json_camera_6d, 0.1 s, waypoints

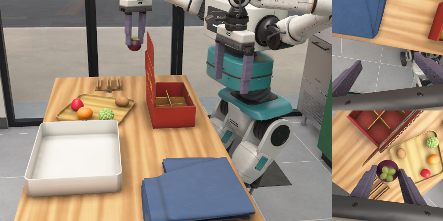R -125 -275 1650, -7 93 36, -71 21 -68, 53. L 198 -87 1276, -3 91 41, -44 -38 81, 128. Base. Camera 691, 3 -91 -41
{"right": {"position": [-0.125, -0.275, 1.650], "rotation": [0.705, 0.300, -0.643, -0.706, 0.213, -0.675], "gripper": 0.053}, "left": {"position": [0.198, -0.087, 1.276], "rotation": [-0.895, 0.163, -0.415, -0.445, -0.381, 0.811], "gripper": 0.128}, "base": [0.000, 0.000, 0.000]}

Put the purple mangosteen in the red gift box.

{"right": {"position": [-0.079, -0.302, 1.679], "rotation": [0.703, 0.295, -0.648, -0.709, 0.215, -0.671], "gripper": 0.051}, "left": {"position": [0.198, -0.087, 1.276], "rotation": [-0.895, 0.163, -0.415, -0.445, -0.380, 0.811], "gripper": 0.128}, "base": [0.000, 0.000, 0.000]}
